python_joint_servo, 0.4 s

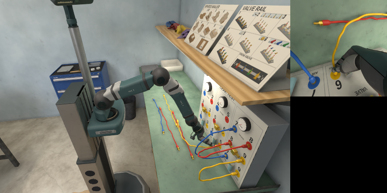R joints 4 62 92 -9 -129, 703 -84 81, 73 -52 -44, -2 62 -78, 0, tips 17 37 127, 16 53 126, 6 44 65. Torso joints 780. Base. Camera 264 -769 909, 3 86 -52, 100 -7 -6
arm.servo_j([0.075, 1.088, 1.600, -0.154, -2.256])
arm.gripper.move(0.000)
arm.move_thumb(0.017, 0.037, 0.127)
arm.move_index(0.016, 0.053, 0.126)
arm.move_middle(0.006, 0.044, 0.065)
torso.move(0.780)
base.move(0.000, 0.000, 0.000)

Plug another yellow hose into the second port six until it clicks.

arm.servo_j([0.007, 0.982, 1.772, -0.242, -2.140])
arm.gripper.move(0.024)
arm.move_thumb(0.015, 0.021, 0.124)
arm.move_index(0.015, 0.074, 0.126)
arm.move_middle(0.006, 0.043, 0.075)
